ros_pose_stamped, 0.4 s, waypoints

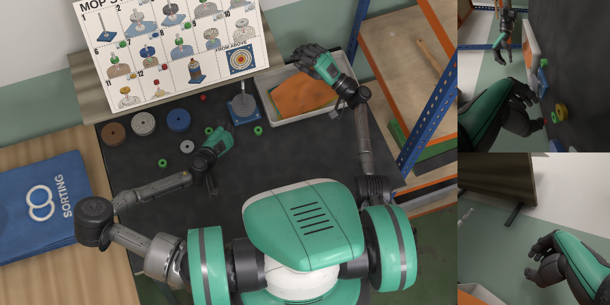R 710 -119 134, 62 71 -34, 27 21 94, 20, tips 15 29 124, 21 64 125, 4 65 125, -12 64 122, -28 67 109. L 528 154 63, 74 20 -64, -33 94 -9, 30, tips 15 -24 125, 21 -69 126, 4 -70 125, -12 -70 122, -27 -72 109. Base. Camera -278 143 1709, 41 -1 -91, -12 -99 -4
right_pose: {position: {x: 0.7100, y: -0.1190, z: 0.1342}, orientation: {x: 0.311, y: 0.756, z: 0.546, w: 0.183}}
right_gripper: {position: 0.0202}
right_thumb: {thumb_x: 0.0149, thumb_y: 0.0292, thumb_z: 0.1244}
right_index: {index_x: 0.0212, index_y: 0.0641, index_z: 0.1253}
right_middle: {middle_x: 0.0041, middle_y: 0.0646, middle_z: 0.1251}
right_ring: {ring_x: -0.0122, ring_y: 0.0643, ring_z: 0.1216}
right_little: {little_x: -0.0277, little_y: 0.0672, little_z: 0.1092}
left_pose: {position: {x: 0.5278, y: 0.1540, z: 0.0634}, orientation: {x: -0.171, y: 0.889, z: 0.031, w: 0.424}}
left_gripper: {position: 0.0300}
left_thumb: {thumb_x: 0.0152, thumb_y: -0.0243, thumb_z: 0.1245}
left_index: {index_x: 0.0213, index_y: -0.0689, index_z: 0.1256}
left_middle: {middle_x: 0.0042, middle_y: -0.0698, middle_z: 0.1251}
left_ring: {ring_x: -0.0123, ring_y: -0.0700, ring_z: 0.1216}
left_little: {little_x: -0.0271, little_y: -0.0723, little_z: 0.1095}
base: {forward: 0.0000, left: 0.0000, turn_left: 0.000}

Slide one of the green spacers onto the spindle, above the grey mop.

right_pose: {position: {x: 0.7103, y: -0.1189, z: 0.1340}, orientation: {x: 0.311, y: 0.756, z: 0.546, w: 0.183}}
right_thumb: {thumb_x: 0.0149, thumb_y: 0.0291, thumb_z: 0.1248}
right_index: {index_x: 0.0213, index_y: 0.0643, index_z: 0.1253}
right_middle: {middle_x: 0.0041, middle_y: 0.0647, middle_z: 0.1251}
right_ring: {ring_x: -0.0122, ring_y: 0.0645, ring_z: 0.1217}
right_little: {little_x: -0.0277, little_y: 0.0671, little_z: 0.1092}
left_pose: {position: {x: 0.5265, y: 0.1610, z: 0.0630}, orientation: {x: -0.150, y: 0.893, z: 0.017, w: 0.424}}
left_gripper: {position: 0.0299}
left_thumb: {thumb_x: 0.0155, thumb_y: -0.0249, thumb_z: 0.1244}
left_index: {index_x: 0.0213, index_y: -0.0690, index_z: 0.1257}
left_middle: {middle_x: 0.0042, middle_y: -0.0697, middle_z: 0.1251}
left_ring: {ring_x: -0.0124, ring_y: -0.0700, ring_z: 0.1216}
left_little: {little_x: -0.0271, little_y: -0.0723, little_z: 0.1094}
base: {forward: -0.0001, left: -0.0003, turn_left: 0.000}
